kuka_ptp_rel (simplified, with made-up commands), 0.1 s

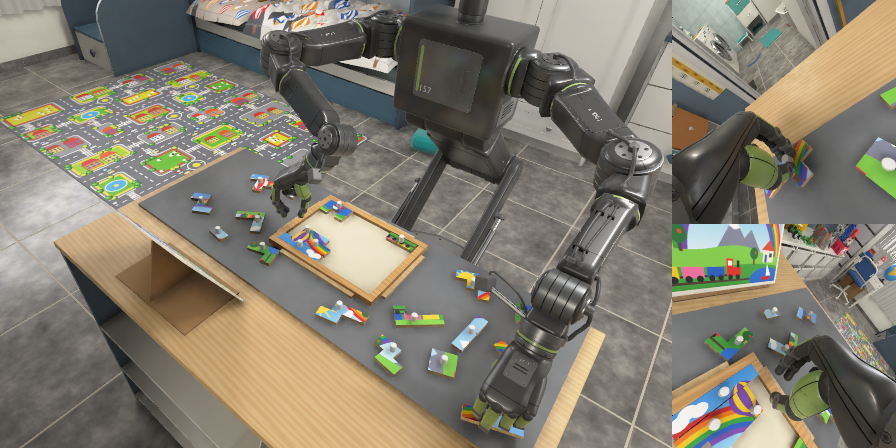R joints 92 19 -106 92 -112 101 -42, 511 -127 72, -1 3 -100, 41 -91 -3, 23, tips 15 28 124, 23 66 125, 6 66 125, -10 40 66, -22 39 59. L joints 85 48 -101 51 93 -39 5, 658 433 49, -1 0 -100, -100 -1 1, 5, tips 15 -37 124, 24 -56 126, 6 -58 125, -10 -40 63, -22 -39 57. Torso joints 304. Base. Camera 1093 454 732, -60 -47 -65, -63 78 3

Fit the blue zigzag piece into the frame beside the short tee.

R: PTP_REL {A1 -0.04, A2 1.86, A3 -0.16, A4 -2.18, A5 0.45, A6 0.27, A7 0.25}
R: GRIP(22.6)
L: PTP_REL {A1 0.85, A2 0.89, A3 0.36, A4 2.37, A5 -0.47, A6 -0.69, A7 -0.37}
L: GRIP(0.0)
